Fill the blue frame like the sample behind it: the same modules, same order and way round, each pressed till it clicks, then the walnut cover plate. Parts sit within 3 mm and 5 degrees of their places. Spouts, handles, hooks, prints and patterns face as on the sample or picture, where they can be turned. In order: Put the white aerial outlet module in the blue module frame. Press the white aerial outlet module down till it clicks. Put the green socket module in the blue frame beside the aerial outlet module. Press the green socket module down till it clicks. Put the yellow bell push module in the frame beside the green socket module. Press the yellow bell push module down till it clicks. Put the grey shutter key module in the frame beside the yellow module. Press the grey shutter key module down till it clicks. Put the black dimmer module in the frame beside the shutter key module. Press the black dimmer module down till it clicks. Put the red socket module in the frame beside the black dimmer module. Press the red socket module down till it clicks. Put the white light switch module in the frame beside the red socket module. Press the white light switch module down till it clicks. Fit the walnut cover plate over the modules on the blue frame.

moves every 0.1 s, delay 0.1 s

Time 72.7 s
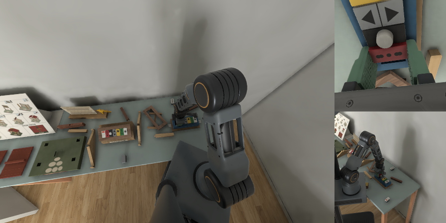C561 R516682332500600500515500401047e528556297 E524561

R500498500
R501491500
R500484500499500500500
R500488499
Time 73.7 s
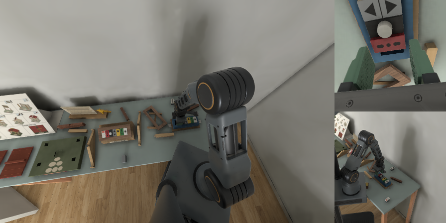C561 R516677332500600500515500401050e530553294 E524561

hold
hold
hold
hold
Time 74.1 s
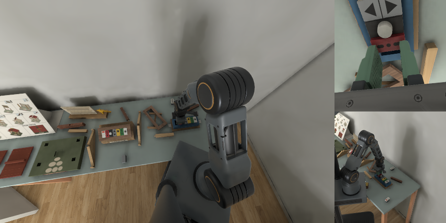C561 R516677332500600500515500401025e530553294 E524561

hold
R500503500
R500507500
R500508500
R500507500
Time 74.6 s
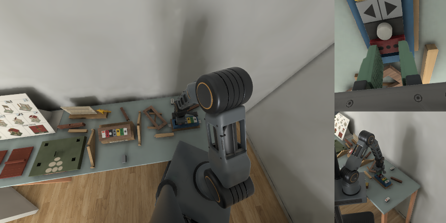C561 R516679332500600499515499401025e529554296 E524561

R500509500
R500513500
R500516500
R500518500
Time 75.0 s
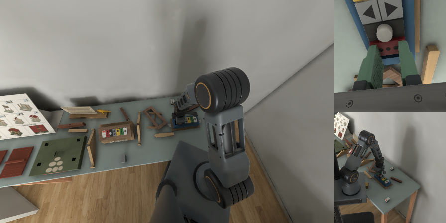C560 R516680333500600500515500401025e529555297 E524561

R501517500
hold
hold
R500506500
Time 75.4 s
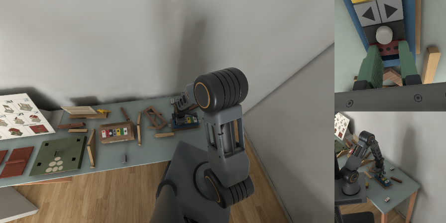C560 R516681333500600501515501401025e529555297 E524561

R501497500499500500526
R505487500
R512479498
R526482497
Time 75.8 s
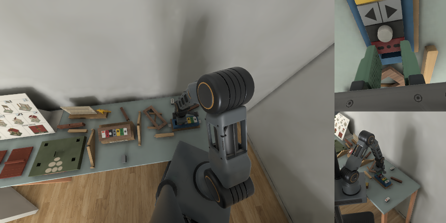C561 R518677332500600500515500401034e530553295 E524561

R540490495
R548497493500499500500
R549500490
R549502489500498500500
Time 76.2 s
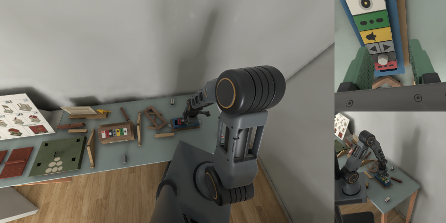C561 R538673329500600500516500401051e542548290 E524561

R549502488
R549502486500498500500
R548503485500497500500
R548504484500497499500
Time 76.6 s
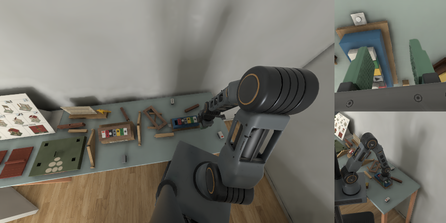C561 R557674324499600500519500402051e551547289 E524561

R548504483500497499500
R545505482499497500500
R543506481499497500500
R537507484500498499500
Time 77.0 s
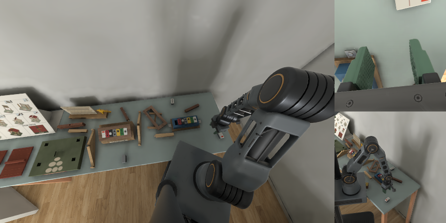C561 R577676316499600499523500403051e563548287 E524561

R530508486
R519510491500499499500
R511510495
R505506498
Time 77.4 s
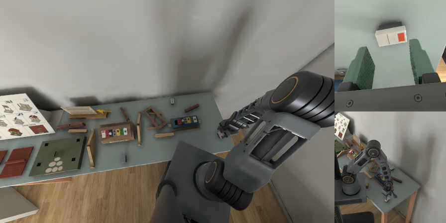C561 R589680311500600500525500403051e572550286 E524561

hold
hold
hold
R504503502
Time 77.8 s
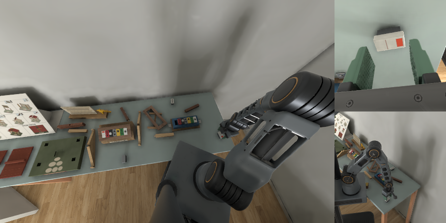C561 R589680310500600500525500403051e574551287 E524561

R508506503500499500500
R507509502
R504511501
R502513500
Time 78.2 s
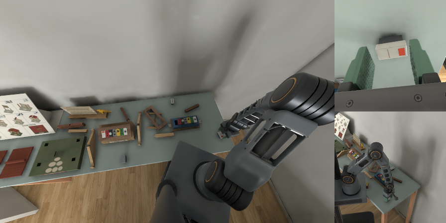C561 R592683311500600500526499403051e576553288 E524561

R500515500
R500510500
hold
R500500500
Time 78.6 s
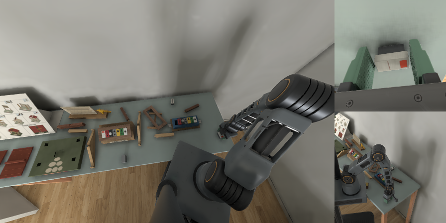C561 R592688311500600500526499403051e579557292 E524561

R500500500500500500460
R500500500500500500460
R500500500500500500460
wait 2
R500500500500500500460
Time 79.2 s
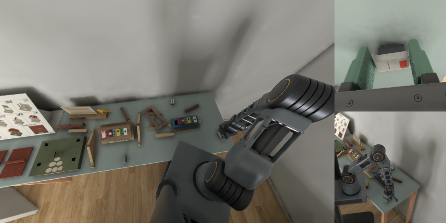C561 R592688311500600500526500403044e579557292 E524561

R500498500500500500490
R500491500500500500490
R499482500500500500490
R494473502
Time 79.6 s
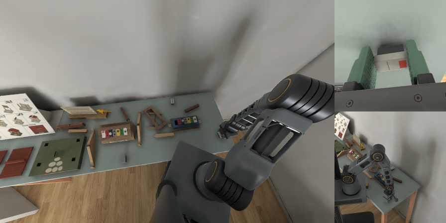C561 R592687311500600500526499403043e578556291 E524561

R489467504500499501500
R486473506500492501500
R485484506500485500500
R484490507500482500500
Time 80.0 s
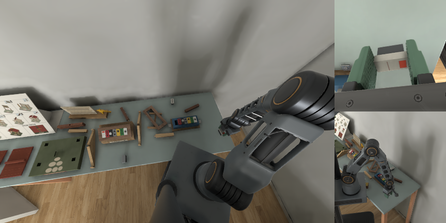C561 R588674313500600500531500405043e570547284 E524561

R483493507500481501500
R481495507500481501500
R481496507500482500500
R481496507500481500500
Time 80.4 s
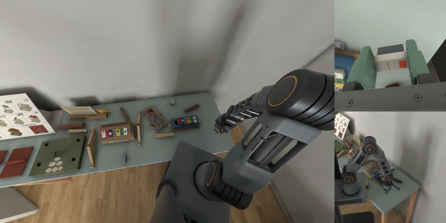C561 R580671316500600500556500417043e564545283 E524561

R481497507500481500500
R481498506500482501500
R480498506500482501500
R481498506500481500500
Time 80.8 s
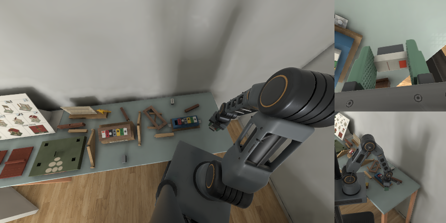C561 R572670319500600500578500437043e560544283 E524561

R481498506500481500500
R481499506500482501500
R481499506500482501500
R480499506500482500500
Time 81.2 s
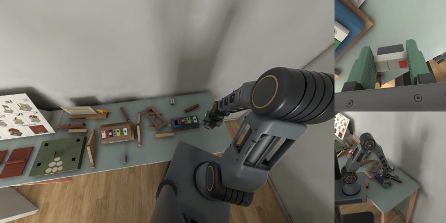C561 R563669322500600499592500462043e555544284 E524561

R480499506501481500500
R480499505500481501500
R480500505500481501500
R480500505500482500500
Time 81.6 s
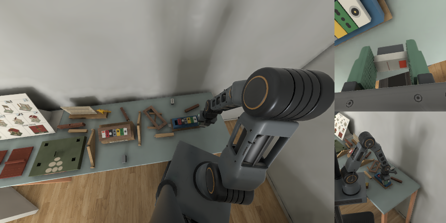C561 R554668324500600500599500490043e550544285 E524561

R480500505500482500500
R480500505500481501500
R480500504500481501500
R480500504500482500500
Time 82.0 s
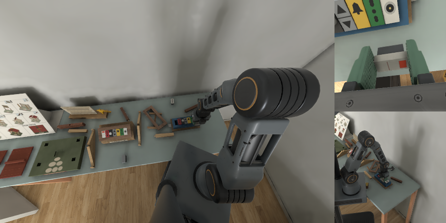C561 R544668327500600500598500522043e545545286 E524561

R480500504500482500500
R480500504500481501500
R480500504500481501500
R480500504500482500500
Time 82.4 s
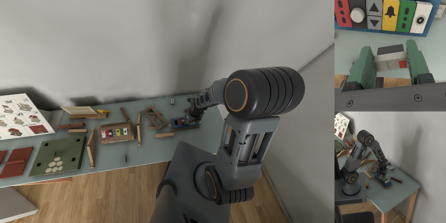C561 R536669328500600499589500546043e541545287 E524561

R480500504500481500500
R480500503500481501500
R480500503500482501500
R481500503500482500500
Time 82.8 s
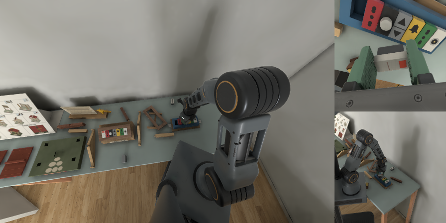C561 R526669330500600499570500572043e536547288 E524561

R482500502500481500500
R483501502500481501500
R485503502500482501500
R487503502500482500500
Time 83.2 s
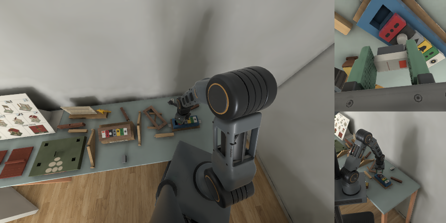C561 R519669331500600500549500587043e533548288 E524561

R488504501500482500500
R490505500500482501500
R492505501500481501500
R495505501500481500500
